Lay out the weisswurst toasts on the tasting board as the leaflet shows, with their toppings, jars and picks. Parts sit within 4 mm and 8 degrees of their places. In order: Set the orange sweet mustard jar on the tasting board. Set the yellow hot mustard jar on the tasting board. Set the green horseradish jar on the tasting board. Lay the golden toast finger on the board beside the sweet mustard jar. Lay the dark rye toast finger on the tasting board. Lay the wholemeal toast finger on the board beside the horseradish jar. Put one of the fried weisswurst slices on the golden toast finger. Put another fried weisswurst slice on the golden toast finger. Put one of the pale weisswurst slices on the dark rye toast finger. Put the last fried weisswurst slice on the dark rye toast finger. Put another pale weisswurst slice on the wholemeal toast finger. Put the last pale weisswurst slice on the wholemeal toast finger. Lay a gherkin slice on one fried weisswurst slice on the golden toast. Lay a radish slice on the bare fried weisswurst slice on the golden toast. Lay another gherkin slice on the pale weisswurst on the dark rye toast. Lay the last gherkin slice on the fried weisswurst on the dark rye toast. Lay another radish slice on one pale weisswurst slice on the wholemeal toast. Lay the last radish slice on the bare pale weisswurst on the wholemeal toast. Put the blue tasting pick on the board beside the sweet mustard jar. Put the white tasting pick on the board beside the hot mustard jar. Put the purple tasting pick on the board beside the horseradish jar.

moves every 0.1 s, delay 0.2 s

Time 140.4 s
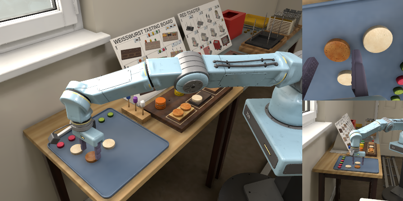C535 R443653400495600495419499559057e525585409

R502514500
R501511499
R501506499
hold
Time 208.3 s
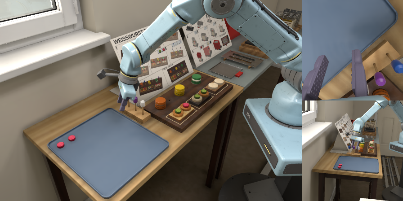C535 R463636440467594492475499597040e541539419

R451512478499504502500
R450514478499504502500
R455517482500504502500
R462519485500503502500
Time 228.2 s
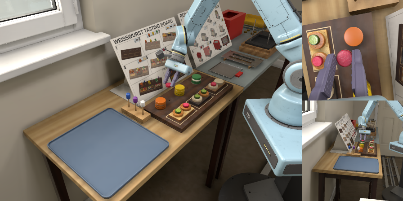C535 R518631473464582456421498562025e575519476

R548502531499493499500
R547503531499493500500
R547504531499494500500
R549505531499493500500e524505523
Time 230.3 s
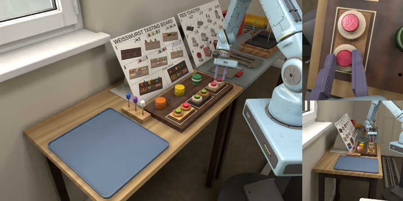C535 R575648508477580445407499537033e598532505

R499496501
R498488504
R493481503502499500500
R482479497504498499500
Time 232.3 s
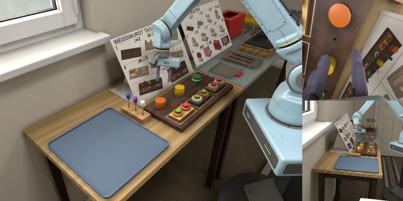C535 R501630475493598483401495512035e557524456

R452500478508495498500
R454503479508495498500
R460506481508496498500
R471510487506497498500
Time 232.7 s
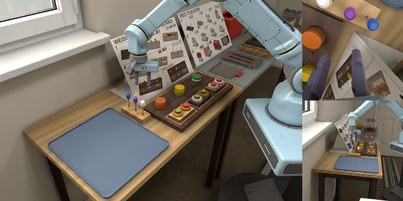C535 R480631466497600495400498505035e545534444

R483510493503498499500
R493506498
hold
hold
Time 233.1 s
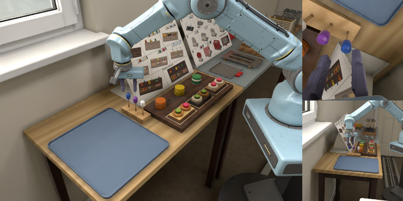C535 R472634462500600500400500502035e539542439

hold
R501507502500500500491
R501513504
R501517503
R502517501
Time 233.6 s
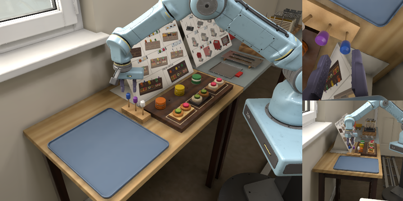C535 R472636462500600500400500502028e538543440

R502514500
R501509500
R501505500
hold
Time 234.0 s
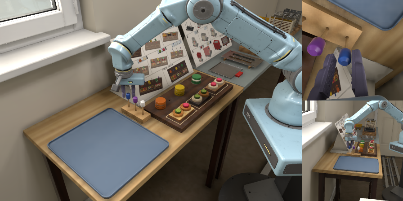C535 R473642463500600500400500502026e537546440

hold
hold
R500500500500500500487
hold
hold
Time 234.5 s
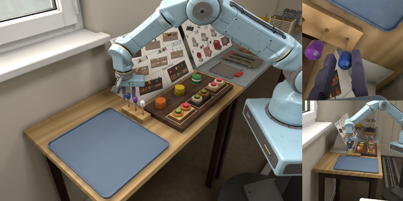C535 R473643463500600500400500502026e536546440

hold
R500500500500500500493
hold
R500494500
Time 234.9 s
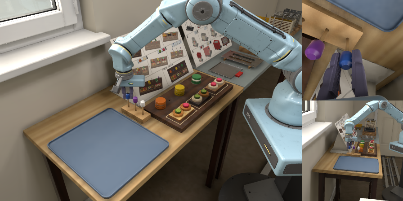C535 R473643463500600500400500502017e536546440

R500485500
R503476501
R508470503500501501500
R519473507500503500500
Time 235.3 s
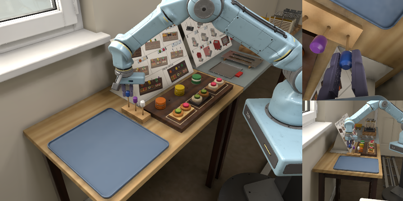C535 R473637463499600500400499502017e539542440

R533481513500504500500
R544490516500505500500
R548495516500505500500
R549499515500505499500e525476510
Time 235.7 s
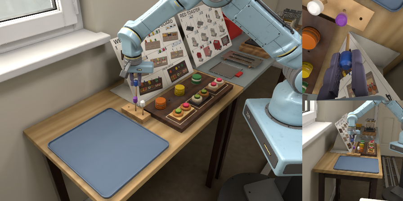C535 R486629468498600500400498508017e548530441

R550502516500506499500
R547506514500506499500
R541512511500505500500
R530518507500503500500
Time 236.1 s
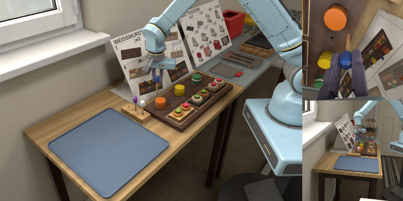C535 R507630474499600500401499516017e558521445

R517521504500502500500
R506517501
R502509501
hold
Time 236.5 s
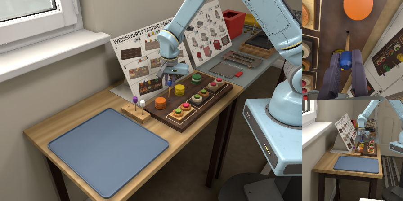C535 R516637476499600500402499519017e558521448

hold
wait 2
R500502500
R500504500
R500506500
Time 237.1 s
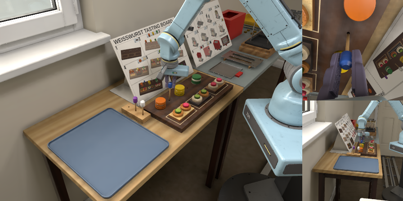C535 R516638476499600500402499519017e557522449

R500506500
R500506500
R500506500
R500505500
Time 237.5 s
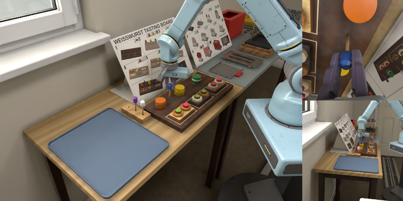C535 R516641476499600500402499519017e556523449

R500505500
R500505500
hold
hold
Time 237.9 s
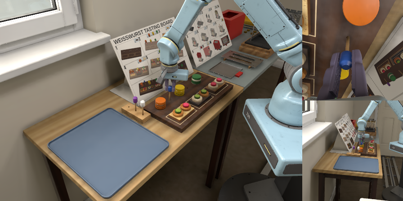C535 R516643476499600500402499519017e555525450

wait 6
R500500500500500500510
hold
hold
hold
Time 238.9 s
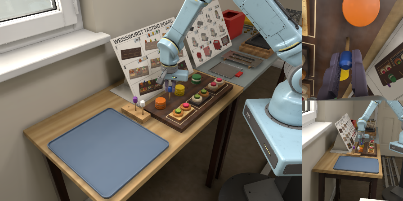C535 R516643476499600500402499519026e555525450

R499496500
R498488501
R496480498
R492476493500499500500
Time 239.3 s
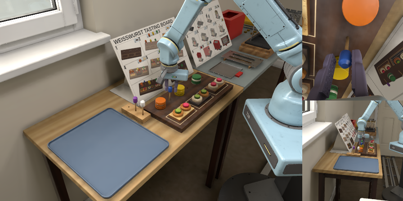C535 R516641476499600500402499519027e556524449

R485478485
R475485476500498500500
R467492469500497499500
R464497465500496499500
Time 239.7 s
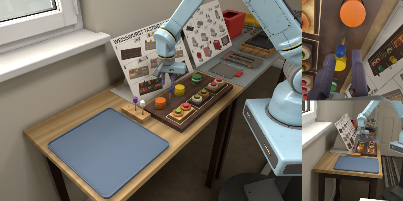C535 R509632470499600500402499518027e558521443

R465500466500497500500
R466501467500497501500
R469504470500497500500
R478508479500498500500
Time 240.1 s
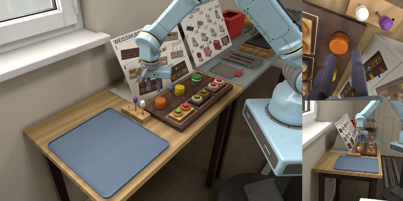C535 R494631455499600500401499513027e551526434

R487509488
R495505495
hold
hold
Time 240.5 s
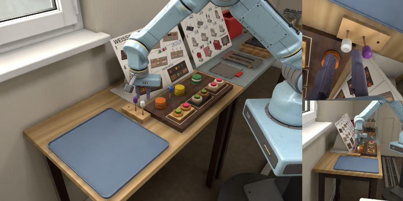C535 R487634449499600500401499511027e547530430

R500507501
R500514502
R500517502
R501515501
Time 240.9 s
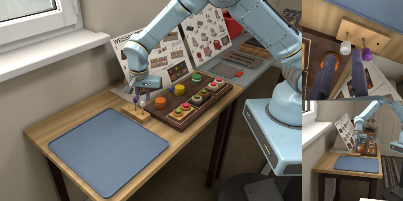C535 R487637449499600500401499511027e546532431

R501513499
R501510499
hold
hold
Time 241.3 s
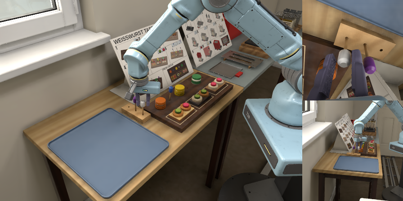C535 R487643449499600500401499511027e543535431

hold
R500500500500500500487
hold
hold
hold
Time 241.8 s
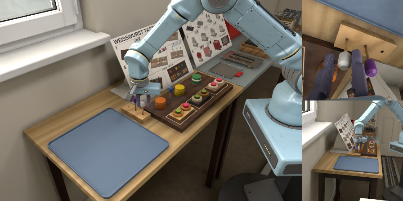C535 R487643449499600500401499511024e543535431

R500500500500500500493
hold
R500495500
R500486500
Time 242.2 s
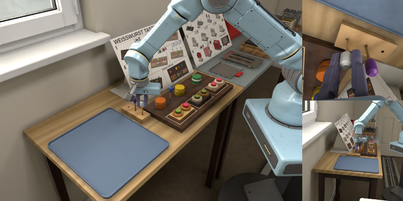C535 R487643449499600500401499511017e543535431

R502474502
R504463506
R509462515
R516469526
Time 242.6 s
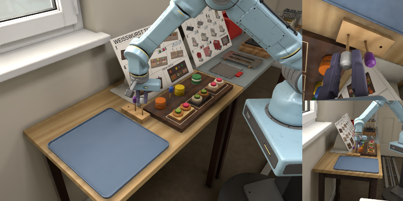C535 R488635450499600500401499511017e548529431

R523480534
R528487538
R530493539
R532496539
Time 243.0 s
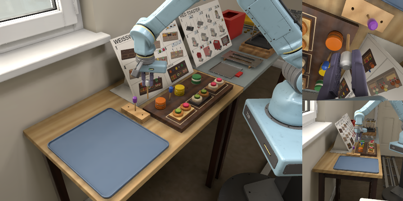C535 R496623462499600500401499511017e557521438

R534498538
R535500536
R536502535
R537504535499500500500
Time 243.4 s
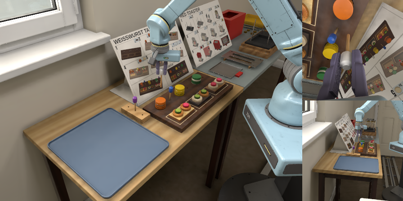C535 R510622478499600500401499511017e564516446

R538506533
R539510532
R536517527e509501525
R530525522e503507526
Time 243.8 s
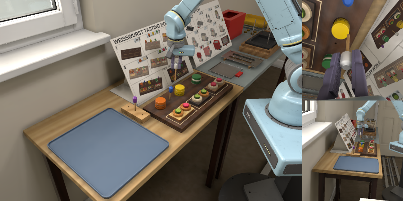C535 R527624493499600499401499511017e570514456

R521529514
R510526506
R503518502
R501508500
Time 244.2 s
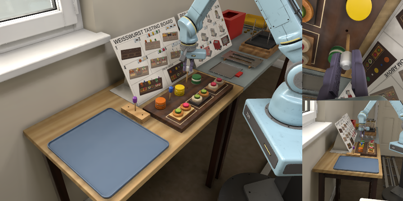C535 R538635501499600499401499511017e569518465

hold
R500500500
hold
hold
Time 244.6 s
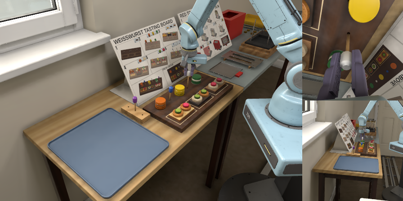C535 R539638501499600499401499511017e568519466

hold
R500501500
R499503501
R499505501
R500506500
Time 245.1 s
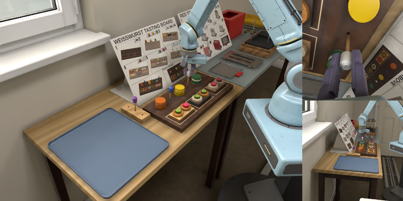C535 R538639501499600499401499511017e568520467

R500500500
hold
hold
hold
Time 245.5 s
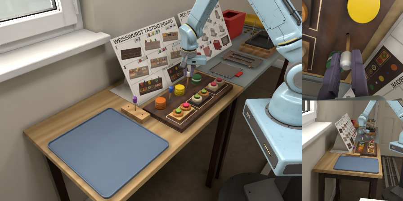C535 R538639502499600499401499511017e567520467

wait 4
R501499499
R501500499
R501503499
R500505500
R500506500
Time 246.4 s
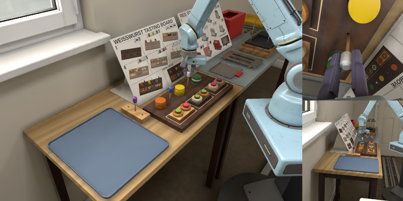C535 R539640501499600499401499511017e567520467

R500506500
R500506500
R500506500
R500504500
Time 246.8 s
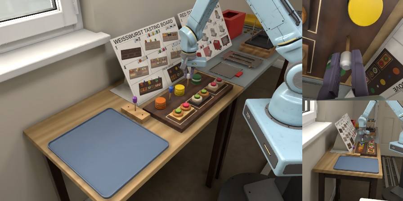C535 R539642501499600499401499511017e566522468

R500502500
hold
hold
R500500500500500500510
hold
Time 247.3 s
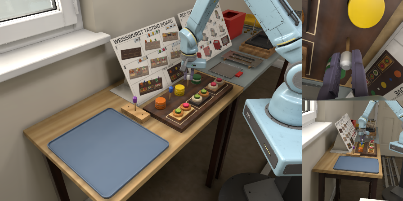C535 R539643501499600499401499511017e566522469

hold
hold
R499495500
R498485500
